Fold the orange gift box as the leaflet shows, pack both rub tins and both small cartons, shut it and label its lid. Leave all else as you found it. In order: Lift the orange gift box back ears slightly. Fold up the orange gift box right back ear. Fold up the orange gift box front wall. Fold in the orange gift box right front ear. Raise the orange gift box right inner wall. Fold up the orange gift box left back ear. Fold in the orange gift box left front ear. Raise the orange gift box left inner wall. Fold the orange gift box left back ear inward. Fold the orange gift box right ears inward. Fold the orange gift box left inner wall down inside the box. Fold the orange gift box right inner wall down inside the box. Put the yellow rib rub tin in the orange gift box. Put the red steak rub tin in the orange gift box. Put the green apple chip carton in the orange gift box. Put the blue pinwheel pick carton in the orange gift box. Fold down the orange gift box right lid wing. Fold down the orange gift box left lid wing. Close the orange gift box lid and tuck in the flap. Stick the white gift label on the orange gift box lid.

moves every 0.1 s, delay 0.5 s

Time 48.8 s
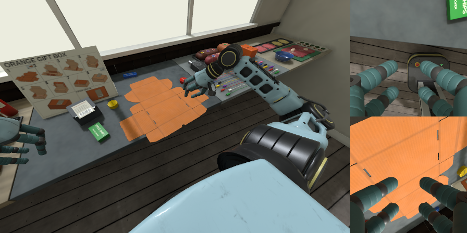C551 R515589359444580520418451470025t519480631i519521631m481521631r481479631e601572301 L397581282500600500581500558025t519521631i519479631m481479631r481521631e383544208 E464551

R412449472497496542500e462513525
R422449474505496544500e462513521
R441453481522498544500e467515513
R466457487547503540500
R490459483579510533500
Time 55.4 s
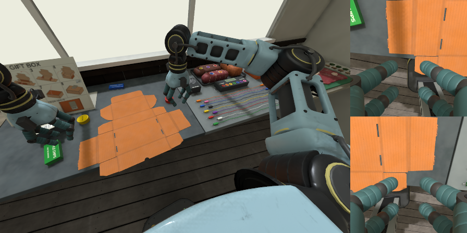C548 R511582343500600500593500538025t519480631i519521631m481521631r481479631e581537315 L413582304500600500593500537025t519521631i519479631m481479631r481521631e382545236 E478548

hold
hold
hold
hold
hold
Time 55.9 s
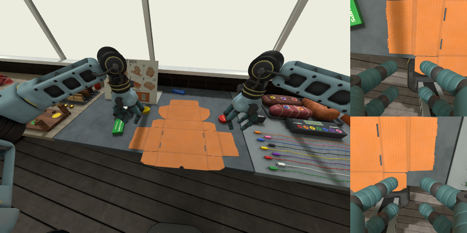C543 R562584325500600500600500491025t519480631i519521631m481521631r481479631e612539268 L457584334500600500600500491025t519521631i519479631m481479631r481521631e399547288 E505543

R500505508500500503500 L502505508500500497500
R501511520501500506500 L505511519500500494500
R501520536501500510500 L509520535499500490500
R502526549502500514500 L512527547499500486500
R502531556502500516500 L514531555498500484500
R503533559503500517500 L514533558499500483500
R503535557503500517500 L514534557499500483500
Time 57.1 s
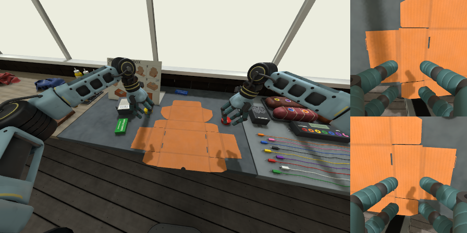C543 R564597348477597501597523490025t519480631i519521631m481521631r481479631e604548276 L465597358523597496597477490025t519521631i519479631m481479631r481521631e410554297 E506543

R502526506503501507500 L499526506
R501513501502501503500 L500513502501500496500
hold
hold
hold
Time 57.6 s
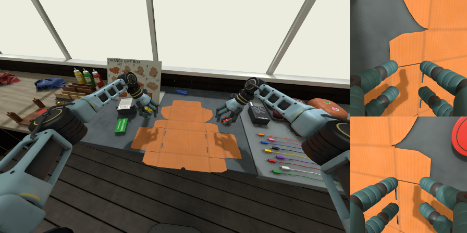C543 R565614362457590503590543491025t519480631i519521631m481521631r481479631e594558283 L468614371543590495590457491025t519521631i519479631m481479631r481521631e420562300 E506543

hold
R499511499 L501511499
R498523499 L502522499500500501500
R498527499 L503527499
R498522498 L502522499
R498514498 L502514499
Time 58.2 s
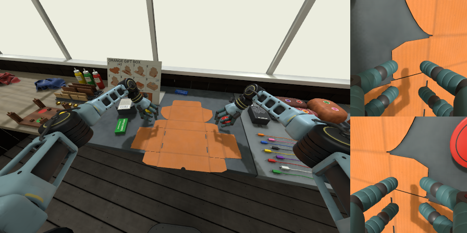C543 R565619363453588505588547491025t519480631i519521631m481521631r481479631e592562284 L468619373547588495588453491025t519521631i519479631m481479631r481521631e423566301 E506543

R498508497 L501508498
R498504497 L500504497
R499502498
hold
hold
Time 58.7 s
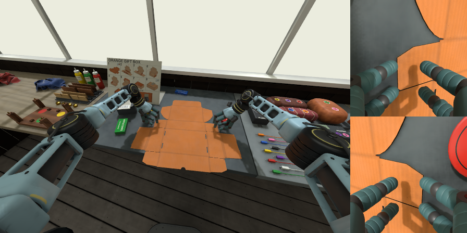C543 R565628364453588505588547491025t519480631i519521631m481521631r481479631e589566285 L469628373546588495588453491025t519521631i519479631m481479631r481521631e427569301 E506543

hold
R494501498 L505500498
R490501498500501500500i500502501m500502501 L509500498500501499500i500498501m500498501
R487501498i500503501 L511500498500501498500
R488501499500500502500 L510500498500500497500
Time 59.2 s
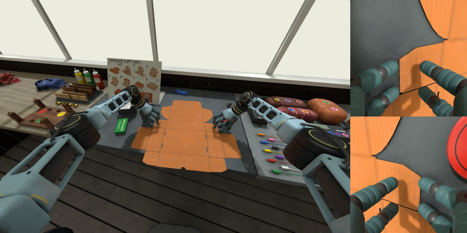C543 R565629364454588505588547491023t519480631i519519630m481520631r481479631e589567286 L469629374546589495588454491024t519521631i519480631m481480631r481521631e427569302 E506543

R490501499500500504500m500502501 L508500498500500495500
R492501499501500506500 L507500498500500494500
R493500499501500508500 L505500498499500492500
R495498499501500510500i500497501m500496500 L504498498499500491500i500503500m500504500
R495496499501499511500i500495500m500495500 L503495498499500490500i500505500m500505500
R496493499501500511500i500494500m500494500 L503492498499500489500i500506499m500507499
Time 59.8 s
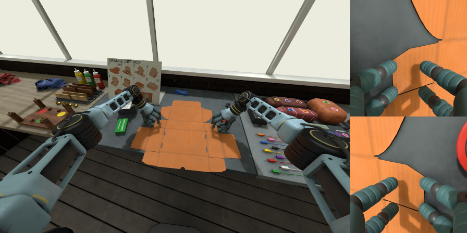C543 R563628364454589506588546490026t519480631i519522631m481522631r481479631e589567286 L471628374547588495588453491027t519521631i519478631m481478631r481521631e429569302 E506543

R495490498501500510500i500492499m500492499 L504489498499500490500i500508499m500509499
R495487498501500509500i500490499m500490499 L505487498499501491500i500510498m500511498
R493485497501499507500i500488498m500488498 L506485496500501493500i500511497m500512497
R491485498501499506500i500487497m500486497 L508485496500500494500i500513497m500514497
R489485498i500485497m500485497 L510485496500500495500i500514497m500515497
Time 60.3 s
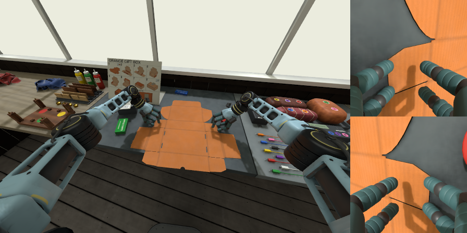C543 R562627364446584507583555491031t519480631i519526632m481526632r481479631e590568285 L472627374555583495583445491031t519521631i519474633m481473632r481521631e427570302 E506543

R487485499i500484496m500484496 L512486496i500514496m500515497
R484486499i500483496m500483496 L515486496500500498500i500514496m500515497
R485489499499499500500i500484496m500483496 L514489496500500500500i500513496m500514497
R502499497499499494500i500486496 L497500498500500506500
R520510495498500489500i500491498m500491498 L478511500501500511500i500505499
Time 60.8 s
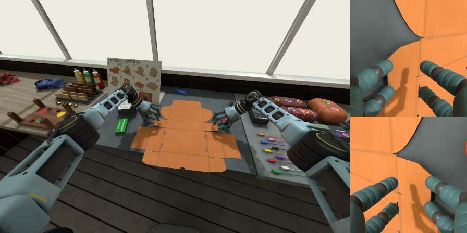C543 R562622364439579507579561492032t519480631i519528633m481528633r481479631e591567284 L472622374562579494578438492031t519521631i519474632m481474632r481521631e426570301 E506543

R525512495499500490500i500497500m500497500 L473513501501500511500i500500501m500501501
Ri500506502m500506502 L480505500i500493502m500495502
R507500496i500510503m500510503 L492500498i500491502m500491502
R502499497500500499500i500510502m500510502 Li500492502m500491502
hold
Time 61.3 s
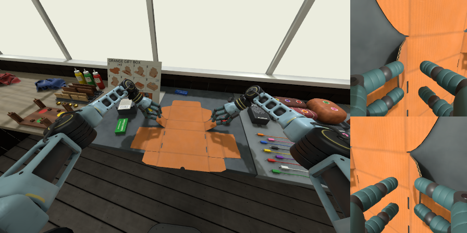C543 R560617364442581506581559492015t519480631i519511628m481511628r481479631e592565284 L473617373559580494580440491016t519521631i519488628m481489628r481521631e425568302 E506543

Ri500503501
hold
hold
L500499497
L500499497
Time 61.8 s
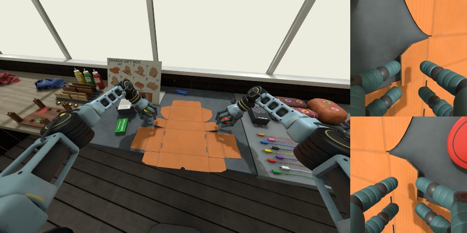C543 R567620363448585506585553491023t519480631i519518630m481518631r481479631e593564284 L467620374553585495584447491024t519521631i519481630m481482631r481521631e424567301 E506543

L500499497
hold
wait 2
R499502497500500499500 L517496491500500507500t500512500i500487500m500487500r500512500
R498505498 L533494483501499513500t500520500i500479500m500479500r500520500
R497507498500500498500 L547491476502500519500r500518500
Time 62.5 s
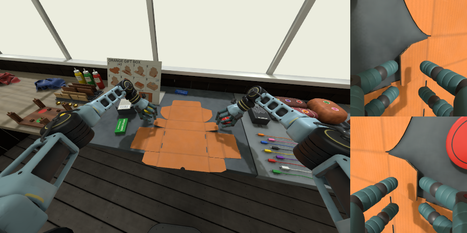C543 R567620363448585506585552491025t519480631i519520631m481520631r481479631e593564283 L467620374553585495584447491025t519521631i519480631m481480631r481521631e423567301 E506543

R497507498500500498500 L551491473502499521500i500489500
R496507498500500497500 L551495472502500521500
R496508498500500497500 L551501471502500520500
R496508498500500497500 L550509469502500519500
R497508498500501497500 L549516466502500518500
R497508498 L548520464502500517500
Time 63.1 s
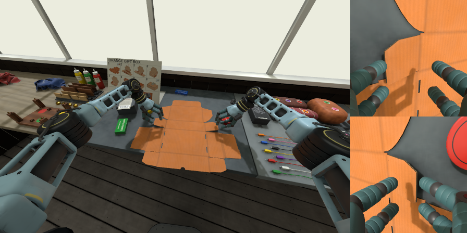C543 R566621363449586506585551491025t519480631i519520631m481520631r481479631e593565283 L475619370543590495590457491058t519538631i519463631m481464631r481536631e422566301 E506543

R496507498500500497500 L545523465502500516500
R494507499500500497500 L532525475501500512500
R491505499 L518525486
R488503500501500502500 L505522495
R485500500501500506500 L500516498
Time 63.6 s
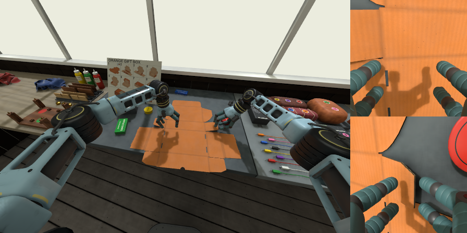C543 R565625363453588506587548491025t519480631i519520631m481520631r481479631e592566284 L497621357513599499599487490065t519541631i519459631m481459631r481540631e436562304 E506543

R486495500501500508500
R489491500501500507500 L498509499
R489488500500500502500
R488485500500500498500 Lr500501501
R485481501 Lt500501501
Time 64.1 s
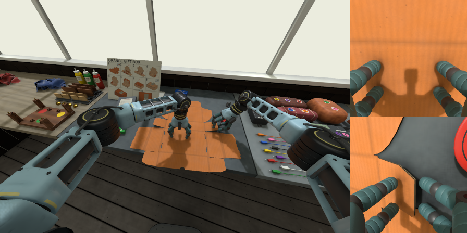C543 R562628364455589506588546490025t519480631i519520631m481520631r481479631e590566284 L507630350500600500600500490065t519541631i519459631m481459631r481540631e446565304 E506543

R482478502500500499500e497487504 Lm500500501r500502501
R478478502500500501500 Lt500502501
R474480503500500503500
R472485502500500504500m500499500 Lt500502500
R470488503500500505500i500499499 Lm500499501r500502500
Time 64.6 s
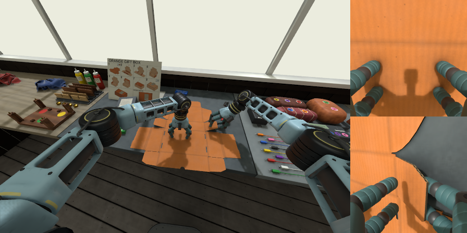C543 R557624365450586506586551491025t519480631i519521631m481521631r481479631e590566286 L507630350500600500600500490065t519540631i519459631m481459631r481540631e446565305 E506543

R469494503500500505500
R468499503500500504500 Li500500501
R469506503501500504500
R471510503
R475515503501500503500 Lt500502500r500503501
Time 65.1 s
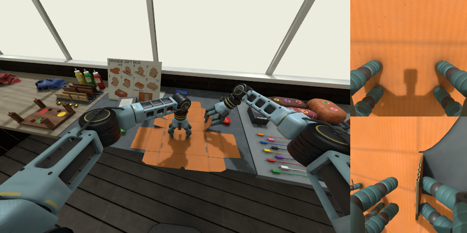C543 R549617366448585507585552491025t519480631i519521632m481521631r481479631e589563287 L507630351500600500600500490065t519541631i519459631m481459631r481540631e446565305 E506543

R479517502500500503500 Lm500498501
R483518502500500504500m500498500 Li500499500
R487517501 Lr500503500
R491513501
R494506501
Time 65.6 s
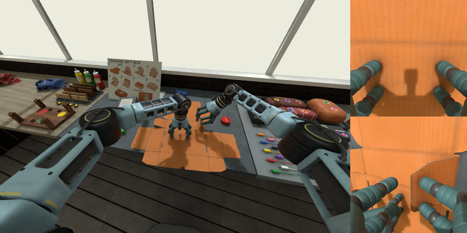C543 R537616367443582507582557492025t519480631i519521631m481521631r481479631e584564289 L507630351500600500600500490065t519541631i519459631m481460631r481541631e447565305 E506543

R492490501500500498500i500500501m500501500
R491474501500500494500 Lm500497500
R500457497499500488500 Lt500500501
R512451490498501484500
R518461481499508485500
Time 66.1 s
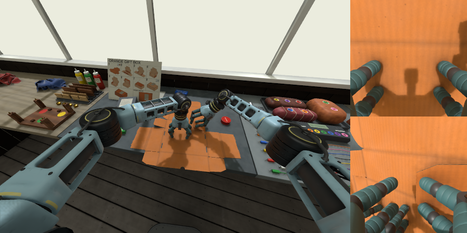C543 R530623368440580507579560492024t519480631i519520631m481519631r481479631e578568290 L507630351500600500600500490067t519542631i519459631m481460631r481541631e447565305 E506543

R516478472500515488500 Lt500499500
R512492465501521492500e551480476 Le500505499
R508498462501523494500
R507500461501524495500
R506501462501524495500
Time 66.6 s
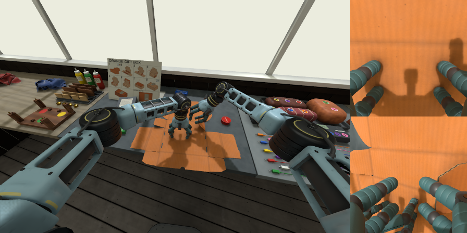C543 R530611366451587507586550491025t519480631i519520631m481520631r481479631e583558290 L507630350500600500600500490067t519542631i519459631m481459631r481542631e447565305 E506543

R506500463502524495500
R506500463502524495500 Lr500501501
R506500463502524495500
R506501463501524495500 Lm500498501
R503502464501524495500
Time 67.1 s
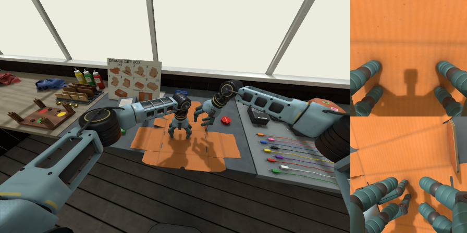C543 R535607353465591521585540466025t519480631i519520632m481520631r481479631e601550280 L507630351500600500600500490067t519541631i519458631m481459631r481542631e447565305 E506543

R498504465501524496500
R489508467501524499500
R481512468502524501500 Lt500499500
R473515469502524504500 Lr500500501
R469517470502524505500e477502520 Lr500500501
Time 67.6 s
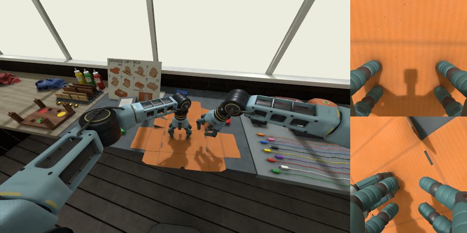C543 R537607340479592533573537443025t519480631i519520632m481520631r481479631e607546274 L507630351500600500600500490067t519541631i519458631m481459631r481542631e447565305 E506543

R466518470502524506500e473505523 Li500501501r500500501
R465519470503524506500 Lr500500501
R465519470503524506500 Lr500499500
R465519471503524506500
R466519471503524506500 Lr500499500
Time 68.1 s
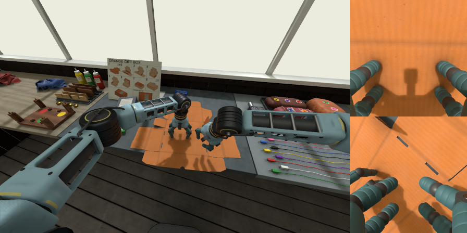C543 R534610326492591540550538422025t519480631i519520632m481520631r481479631e606545275 L507630351500600500600500490067t519541631i519458631m481459631r481542631e447565305 E506543

R467518471503523506500
R471515475502520505500 Lt500501500i500501500
R477512480501515504500
R485508488501510503500
Lr500498500
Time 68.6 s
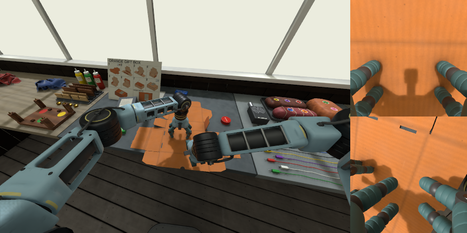C543 R519619313500589546515545412025t519480631i519520632m481520631r481479631e590551287 L507630351500600500600500490066t519541631i519459631m481459631r481542631e447565305 E506543

hold
R500500500
hold
Lr500497500
hold
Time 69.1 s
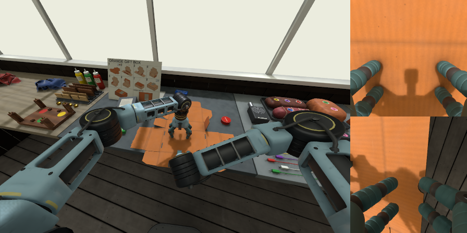C543 R510624305506588547492548412025t519480631i519520632m481520631r481479631e579557291 L507630351500600500600500490066t519541631i519459631m481459631r481542631e447565305 E506543

hold
R500501502
R500501503
Lr500496500
Lm500497500r500496501
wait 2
R499507498503500500500 L498512499
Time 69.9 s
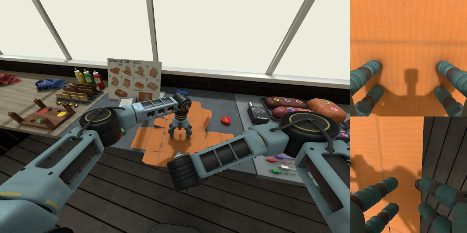C543 R509624304506588548491548413025t519480631i519520632m481520631r481479631e578557292 L507630351500600500600500490066t519541631i519459631m481459631r481542631e447565305 E506543

R498514496507499500500 L498514499i500501500
R498521496511499499500 Lr500496501
R498523499514499499500 Lt500501501
R500519504512500499500e485509502
R500513509509500499500e492504502 Lm500498501
R501506513e498499501
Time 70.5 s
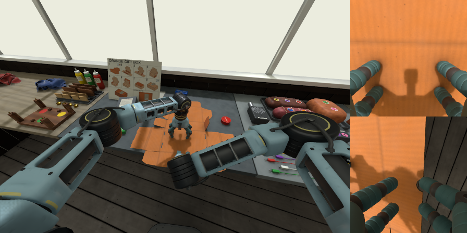C543 R509625305506588548490548413025t519480631i519520632m481520631r481479631e578557292 L507630351500600500600500490066t519541631i519459631m481459631r481542631e447565305 E506543

R501502515501500500500e502497500 Li500502501
R501496513498500500500
R501491511496500501500 Lr500496500
R501486508493500501500
R501484508490500501500i500499499 Lt500502500i500503501
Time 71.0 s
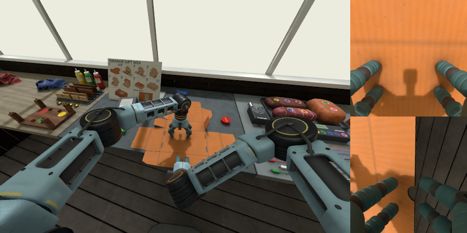C543 R509632305507579561492562422025t519480631i519520632m481520631r481479631e573562293 L508631351501600500600499490066t519541631i519458631m481459631r481541631e447565305 E506543

R501480509489500501500
R501478511490500501500 Lm500498502
R501475514i500496499m500496500 Lt500502500
R502475518498500500500m500495499
R502476522502500500500i500494498m500494499 Lm500498501
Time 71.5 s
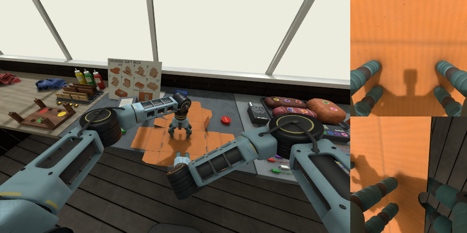C543 R509630310506581558492559420026t519480631i519522632m481522631r481479631e576558293 L508630351501600501600500490066t519540631i519458631m481459631r481541631e447565305 E506543

R502479526505500500500 Li500503500
R503483530506500499500i500493498m500493498
R503487533507500499500i500493498m500493498e502489499
R503493534507500499500i500493498m500493498
R503498533507500499500i500493499m500493498
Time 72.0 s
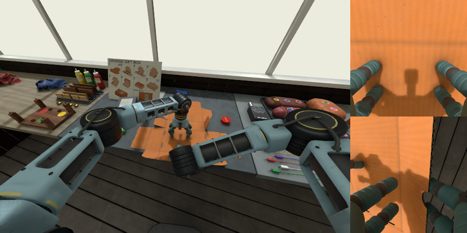C543 R510621314506586550491551414028t519480631i519524632m481524632r481479631e580553292 L508630351500600500600500490066t519541631i519459632m481459631r481541631e448565305 E506543

R502503530507500499500i500493499m500492498 Lt500502500r500495501
R502507526506500500500i500493499
R502508519504500500500 Li500503500
hold
R500501501500500500500i500496499m500498500
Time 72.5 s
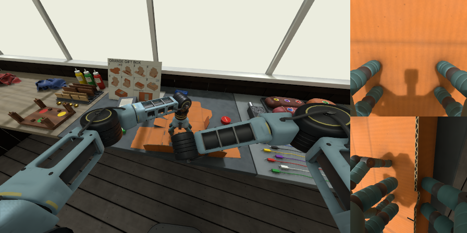C543 R511615326506582557492557419026t519480631i519522631m481522631r481479631e580550291 L508630351500600500600500490066t519541631i519459631m481459631r481541631e448565305 E506543

R501497490497500500500i500497499m500502501
R511497479493500501500m500505502 Lt500502500m500498500
R524499472491500501500i500500501m500506502
R533503472491500501500i500503501m500506501 Li500503500r500494500
R535507475493500500500i500504501
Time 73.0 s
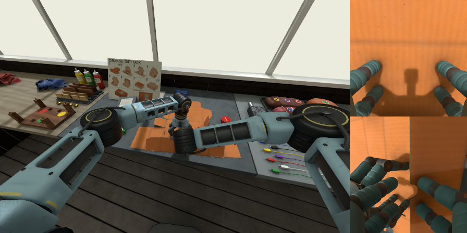C543 R512616334507579562492562422023t519480631i519519631m481516630r481479631e580551291 L508630351500600500600500490066t519541631i519459631m481459631r481542631e448565305 E506543

R535509479494500500500i500504501m500501500e532498483
R534510481494500500500
R535509485494500500500m500499500 Lm500499501
R536508488494500500500 Lr500494501
R537507491495501500500i500499500 Lt500502501i500504501
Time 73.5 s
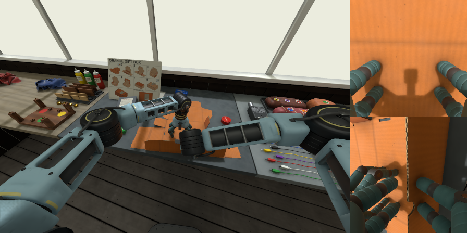C543 R517616326505583555491556417022t519480631i519518631m481520631r481479631e587550289 L508630351500600500600500490067t519542631i519459631m481459631r481542631e448565305 E506543

R539506492495501500500
R548506493495501500500
R555505494494499500500e540497453
R552504496494496498500e536497454 Li500505500
R542502499495492496500 Lm500499501
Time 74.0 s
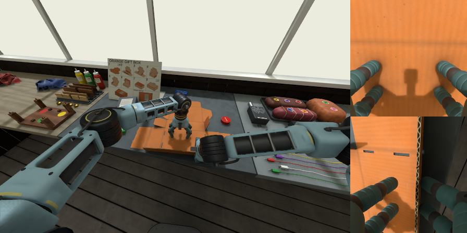C543 R531619318505587549491549413026t519480631i519522632m481521631r481479631e601550281 L508630351500600500600500490067t519541631i519458631m481459631r481541631e447565305 E506543

R524501501497493496500
R511500502 Lt500502500
Lm500500502
Li500504501
hold
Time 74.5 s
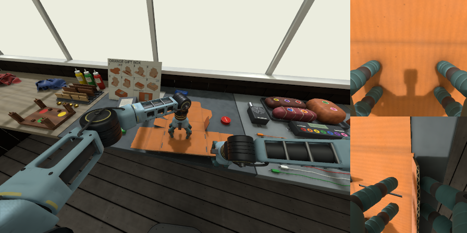C543 R551622315504591542492543410025t519480631i519521632m481521631r481479631e616551265 L507631351500600500600500490067t519541631i519458631m481458631r481541631e447565305 E506543

hold
Lm500500501
hold
Li500503500
hold
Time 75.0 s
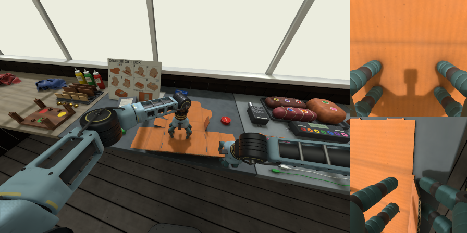C543 R557622315504591540499540409025t519480631i519521632m481521631r481479631e619550259 L507630351500600500600500490065t519541631i519460631m481458631r481541631e447565305 E506543

R498501502 Li500502500
Lm500501500
hold
R499500501
hold
R500499502501498499500
R500497506503494497500 Li500501501
R500495509504491496500
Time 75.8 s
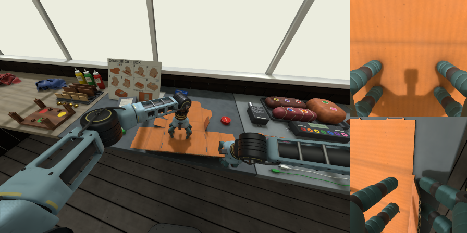C543 R557622315504591540499540409025t519480631i519521632m481521631r481479631e619550260 L507630351500600500600500490065t519541631i519460631m481458631r481541631e447565305 E506543

R500494511505490495500
R498492514505487494500 Lt500503500
R495490520503484493500 Lm500502501
R490488526502481492500 Lr500495500
R484487529501479492500 Li500500501
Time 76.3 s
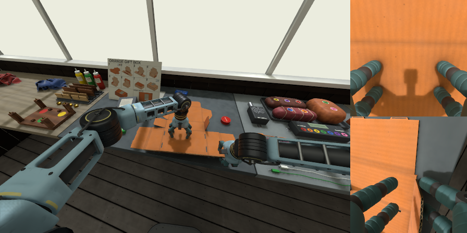C543 R557621316505590543504543410025t519480631i519521632m481521631r481479631e619550259 L507630351500600500600500490065t519541631i519460631m481458631r481541631e447565305 E506543

R478488527500478492500m500497499e485488521 Lt500501500
R473489524500478493500m500496499e481487523 Lm500503501
R470491520500478493500m500495499 Lr500496501
R467494515500478494500
R465497510500477494500 Lt501500500
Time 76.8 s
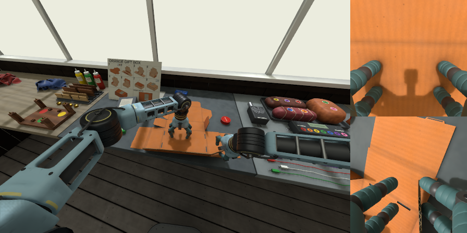C543 R555617324503588547528545415025t519480631i519521632m481523632r481479631e617548263 L507630351500600500600500490067t519542631i519459631m481458631r481541631e447565305 E506543

R465500505499477495500m500495499 Lm500503501
R466503500499477495500 Lt500499500i500499500
R468505496499477496500m500496499 Lm500504501
R471506492499477497500m500498499
R474507489499476497500e491497507
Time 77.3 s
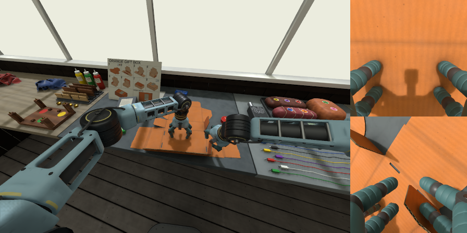C543 R543613331497588547557540429025t519480631i519521632m481521631r481479631e609544272 L507630351500600500600500490067t519542631i519460631m481458631r481541631e447565305 E506543

R478508488498476497500 Lt500498500
R481508487498476497500m500500499
R485507489497477498500m500501500 Lm500505500
R489505492497477499500 Lr500497501
R494500497497477499500m500501501
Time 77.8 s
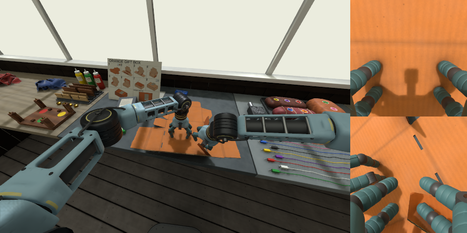C543 R532615330489589544578535448025t519480631i519521632m481518631r481479631e604543277 L507630351500600500600500490067t519542631i519459631m481458631r481541631e447565305 E506543

R500492502497476499500 Lt499497500
R507482505497479500500m500501500
R514474506496485502500m500501500 Lm500505501
R522469504496491503500m500501500 Lt500498501
R528466500496495504500 Lt500499501i500498501
